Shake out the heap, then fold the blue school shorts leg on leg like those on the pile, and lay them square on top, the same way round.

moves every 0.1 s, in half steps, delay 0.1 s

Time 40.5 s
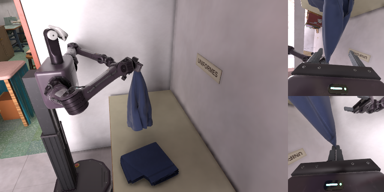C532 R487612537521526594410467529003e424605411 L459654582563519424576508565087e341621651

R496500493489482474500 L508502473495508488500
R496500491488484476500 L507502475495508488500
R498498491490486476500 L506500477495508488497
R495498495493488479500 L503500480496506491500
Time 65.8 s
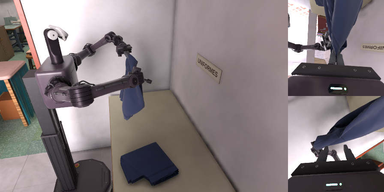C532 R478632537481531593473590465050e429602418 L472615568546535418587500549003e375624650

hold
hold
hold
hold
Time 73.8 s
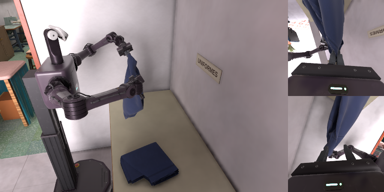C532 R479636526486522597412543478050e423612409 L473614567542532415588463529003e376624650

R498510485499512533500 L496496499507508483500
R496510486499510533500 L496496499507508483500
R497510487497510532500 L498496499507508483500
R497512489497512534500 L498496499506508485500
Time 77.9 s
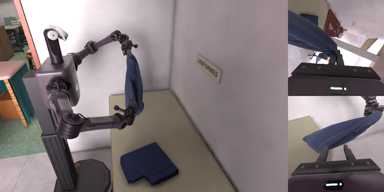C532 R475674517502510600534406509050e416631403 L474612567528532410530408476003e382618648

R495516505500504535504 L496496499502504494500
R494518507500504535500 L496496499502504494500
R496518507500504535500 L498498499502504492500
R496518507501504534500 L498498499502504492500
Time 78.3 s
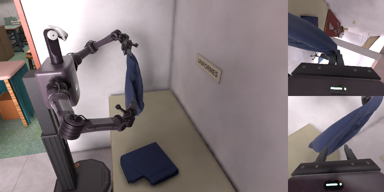C532 R475678518502510599559419507054e418633404 L474611567527533410525407473003e382617648

R494518507501504534500 L498496499502504492500
R494518507500502535503 L498496499502502492500
R495518509500502535500e516506511 L496496499502502492500
R495518509500504535500 L496496501504504493500
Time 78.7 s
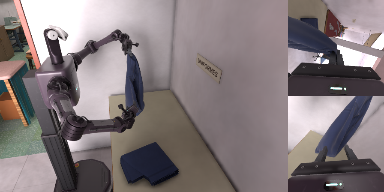C532 R474682520502510600578438504057e419636405 L474611567527534410519406471003e383617647

R495518509500504535500 L498496501504504493500
R495518511500504535500 L498498499502504494500
R495518511500504535500 L497498497502504494500
R493518510500504535500 L496496499502504492500
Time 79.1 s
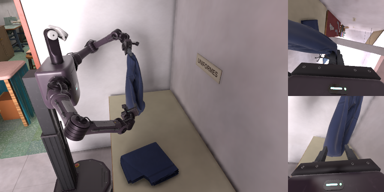C532 R474687522502510600593462502057e421638407 L475611568526534410514406468003e383616647

R493516510501502534503 L496496499502504492500
R495514511500502531500 L498496499502502494500
R495514509500504529500 L498498499502502494500
R496510507500502523500 L498498499502502494500
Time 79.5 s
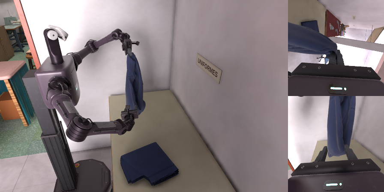C532 R473691525502510600599488499057e422641409 L475611568525535410509406467003e383615647

R496506505500502515500 L496496499501502496500
R498502501 L496496499
hold
hold
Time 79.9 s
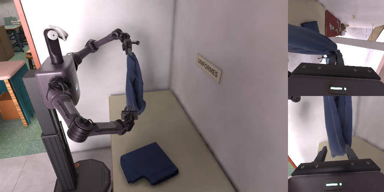C532 R473693526502510600600500498060e423642409 L475611568525535410506406465003e384615647

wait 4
R498498499 L496498499
hold
R498500501
hold
R498498499 L496498499
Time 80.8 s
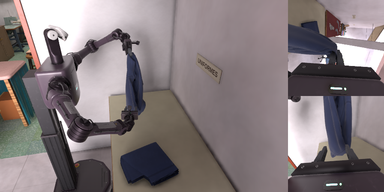C532 R473693526502510599600500498060e423642409 L475611568525535410506406466003e384615647

R498498499
R499506502498500501500 L496492499
R500516506496498501504 L496486499
R501526513494498500500e522504519 L494480498499500498500
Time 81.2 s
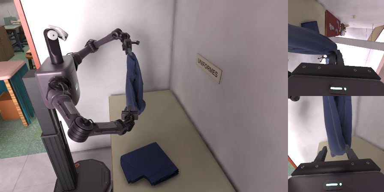C532 R473694527502511599600501498060e423643410 L475610568525535410506406466003e384615647

R504536516490498499507e526504524 L494476498496500499500
R505542518488498499500 L496472499496500499500
R505546520488500499510 L496470499496500499500
R505548520488500499500 L495470496494500498500
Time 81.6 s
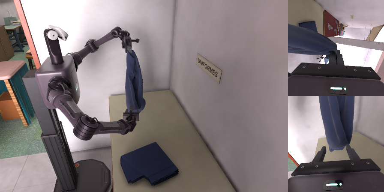C532 R475704531501519598600500499070e429645415 L474604568525533409506405468003e384614646

R505546520487498501503 L493470496
R505546520487498501500 L494470498497500497500
R505546520488500499503 L494468498496500499500
R505548518488500499500 L494470498494500498500
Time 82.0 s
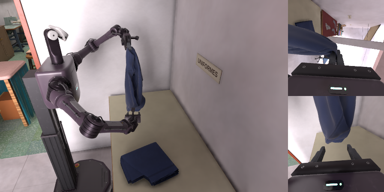C532 R477715536500528596600500501076e433648422 L474598567526530408506405471003e385613646

R505548518487498501500 L495470496
R505544518487498501500e524508540 L496472499496500499500
R503540518488500499504 L496472499496500499500
R504532514490500499500 L494476498496500499500
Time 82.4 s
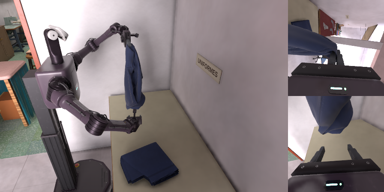C532 R478724540498536593600500502080e437650427 L474593567526527407505404473003e385613646

R500524508494500500500 L495482496
R499512504496500499500 L495488496499500498500
hold
L497498497
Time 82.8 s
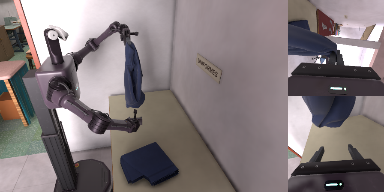C532 R479729542498540592600500502080e439651432 L473590567526526407504403475003e386612645

hold
hold
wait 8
R496496505501498502504
R496494515502498507511
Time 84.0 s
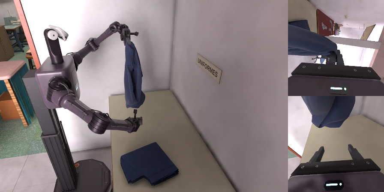C532 R479729542498540591600500502080e439651432 L473590567526526407504403475003e386612645

R493490525504498509500
R491488531503498511520
R492486535505498512500
R494486538505498512515
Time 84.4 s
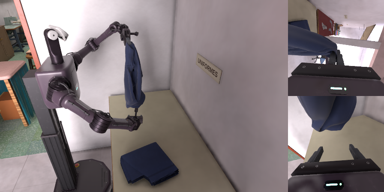C532 R478727547494538592600507504094e440652435 L473590567526526407504403475003e386612645

R491488539504496514500
R491490539504496514500
R489490539504498509500
R492490537
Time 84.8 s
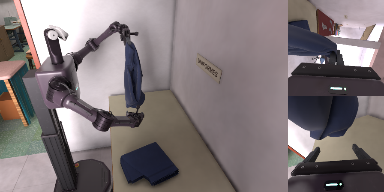C532 R476725556488534593598517507109e442655441 L473590567526526407504403475003e386612645

R492492537
R492494537e509502534
R491494539
R493494540
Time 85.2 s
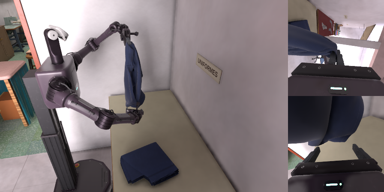C532 R475723565487533594598518507109e443656447 L473590567526526407504403475003e386612645

R492494535
R493494531
R493496525
R495496517
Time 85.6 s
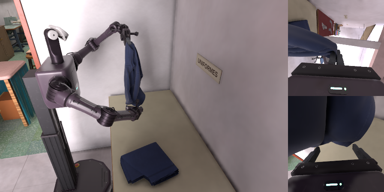C532 R474723574487533594598518507109e444657453 L473590567526526407504403475003e386612645

R496496507
hold
hold
hold
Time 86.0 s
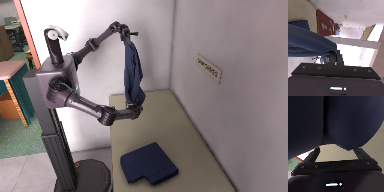C532 R473722576487533594598518507109e444658455 L473590567526526407504403475003e386612645

hold
hold
R499498496
hold
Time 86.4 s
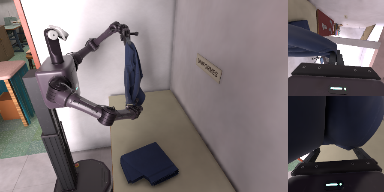C532 R473722576487533594598518507109e444658455 L473590567526526407504403475003e386612645

hold
hold
hold
hold
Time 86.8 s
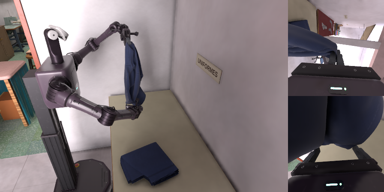C532 R474722576487533594598518507109e444658455 L473590567526526407504403475003e386612645

R496496501504500499500
R495494503507500498500
R496492505511500499500
R496490507515498498500
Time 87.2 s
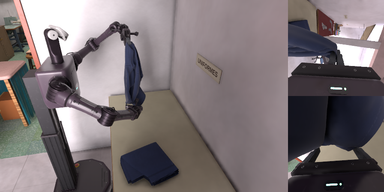C532 R473722577488530595598517507109e444659455 L473590567526526407504403475003e386612645

R495490509516498496500
R495486509518500497500
R493488509517500499500
R494490507515500498500
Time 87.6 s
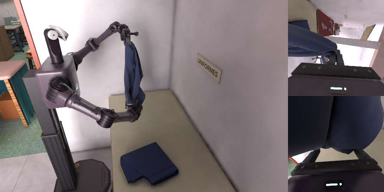C532 R473720579487518598598514510109e442663457 L473590567526526407504403475003e386612645

R496490505513500497500
R498494501509500498500
R498494499
hold
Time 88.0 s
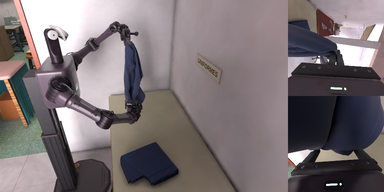C532 R473718581487510599599512511109e440667458 L473590567526526407504403475003e386612645

hold
hold
hold
hold
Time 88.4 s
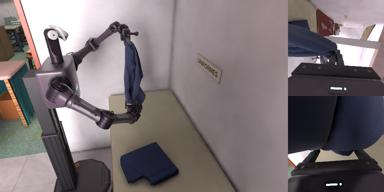C532 R472718581487510599599512511109e440667458 L473590567526526407504403475003e386612645

hold
hold
hold
hold
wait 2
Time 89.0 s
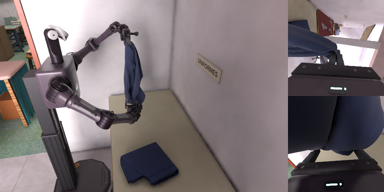C532 R473718581487510599599512511109e440667458 L473590567526526407504403475003e386612645

hold
R497498497500500500490
R497498497500500500490
R499498498502500499490
hold
R496498499500500500500
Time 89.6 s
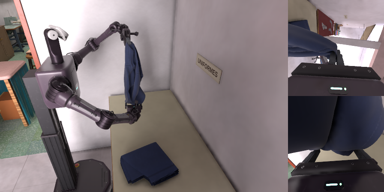C532 R473718581487510599599512511109e440667458 L473590567526526407504403475003e386612645

R496498499500500500490
R499498498500500500490
R499496498500500500490
R499496498500500500490
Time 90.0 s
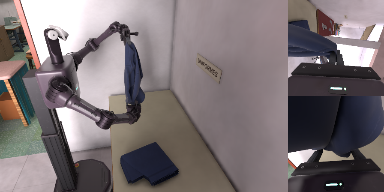C532 R472718581487510599599512512089e440667459 L473590567526526407504403475003e386612645

R497498497500500500490
R497498497500500500490
R497498497500500500490
R499498498500500500490
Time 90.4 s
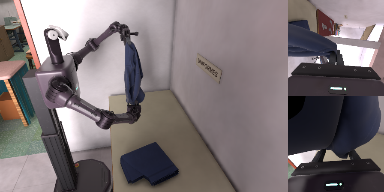C532 R472718581487510599599512512069e440667458 L473590567526526407504403475003e386612645

R499498498500500500490
R499498498500500500490
R497498497500500500490
R497498497500500500490
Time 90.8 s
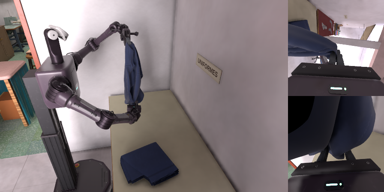C532 R472718581487510599599512511042e440667458 L473590567526526407504403475003e386612645

R499498498501500498490
R499498498501500498490
R497496497500500500490
R497496497500500500490
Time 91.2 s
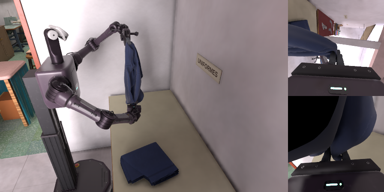C532 R472718581487510599599511512022e440667458 L473590567526526407504403475003e386612645

R499498498500500500490
R499498498502500501490
R499498498502500501495
hold
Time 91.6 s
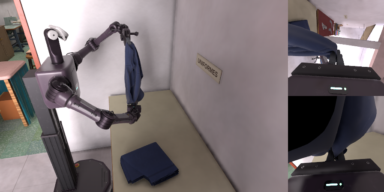C532 R472718581487510599599512512009e440667458 L473590567526526407504403475003e386612645

hold
hold
hold
hold
